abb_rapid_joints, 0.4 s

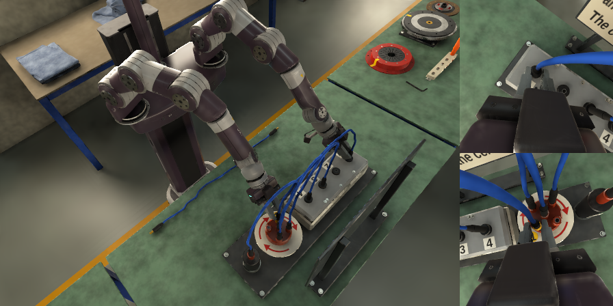R joints -19 52 31 70 -123 18 144, 621 -55 140, 64 -6 -77, -9 -100 0, 22. L joints 8 47 54 41 -94 11 107, 648 311 135, 58 27 -77, 42 -91 0, 22. Torso joints 881. Base. Camera 875 -389 1066, -48 35 -81, 68 72 -9
T_ROB_R: MoveAbsJ [-19.4,51.7,31.3,69.8,-122.6,18.5,143.6], vmax, fine, tool0;
T_ROB_R: g_MoveTo 22.2;
T_ROB_L: MoveAbsJ [7.7,46.6,54.5,40.8,-93.9,10.8,107.1], vmax, fine, tool0;
T_ROB_L: g_MoveTo 22.2;
Set_torso [881.2];
Set_base [0.0,0.0,0.0];

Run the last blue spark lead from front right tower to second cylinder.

T_ROB_R: MoveAbsJ [-21.8,44.3,33.4,79.5,-120.8,23.1,137.9], vmax, fine, tool0;
T_ROB_L: MoveAbsJ [4.6,38.7,52.2,55.3,-90.5,16.5,101.0], vmax, fine, tool0;
Set_base [0.1,0.0,0.0];
